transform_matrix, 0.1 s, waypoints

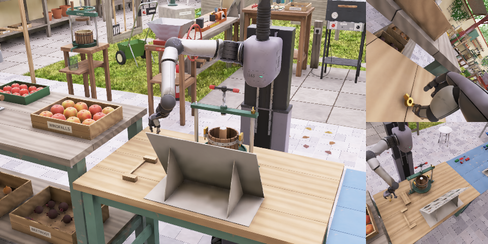R 423 -401 60, 0 0 -100, -42 -91 0, 20, tips 12 17 104, 13 63 106, 5 36 62, -9 34 55. Base. Camera 2060 545 938, -82 -40 -40, -43 90 -2
matrix: 0.906 -0.422 0.000 0.423 -0.422 -0.906 -0.003 -0.401 0.001 0.002 -1.000 0.060; gripper: 0.020; thumb: 0.012 0.017 0.104; index: 0.013 0.063 0.106; middle: 0.005 0.036 0.062; ring: -0.009 0.034 0.055
base: 0.000 0.000 0.000

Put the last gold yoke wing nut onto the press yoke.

matrix: 0.907 -0.422 0.000 0.423 -0.422 -0.907 -0.002 -0.401 0.001 0.002 -1.000 0.048; thumb: 0.013 0.016 0.104; index: 0.012 0.063 0.106; middle: 0.006 0.036 0.061
base: 0.000 0.000 -0.001
